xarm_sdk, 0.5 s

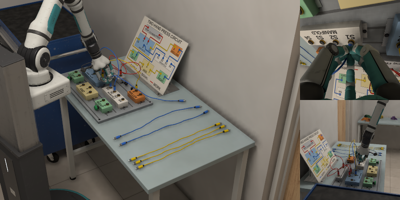R 528 82 92, 19 -33 -92, 96 24 11, 7, tips 0 -11 146, 9 -3 146, 7 9 146, -5 10 146, -10 -5 146. Base. Camera -770 -1561 1346, 58 59 -55, 71 -70 0
arm.set_servo_cartesian([527.9, 82.2, 92.4, 173.2, 21.5, 101.5])
arm.set_gripper_position(36)
arm.move_thumb(0.0, -11.1, 146.5)
arm.move_index(8.7, -2.9, 145.9)
arm.move_middle(6.6, 9.0, 146.2)
arm.move_ring(-5.4, 10.3, 145.9)
arm.move_little(-10.4, -5.4, 146.1)
base.move(0.0, 0.0, 0.0)

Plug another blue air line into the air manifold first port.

arm.set_servo_cartesian([528.8, 82.2, 93.4, 173.2, 21.3, 101.6])
arm.set_gripper_position(0)
arm.move_thumb(0.0, -10.7, 144.4)
arm.move_index(7.3, -2.8, 142.9)
arm.move_middle(5.2, 6.6, 143.2)
arm.move_ring(-5.6, 6.8, 142.9)
arm.move_little(-8.2, -3.0, 143.1)
base.move(0.1, 0.1, 0.0)
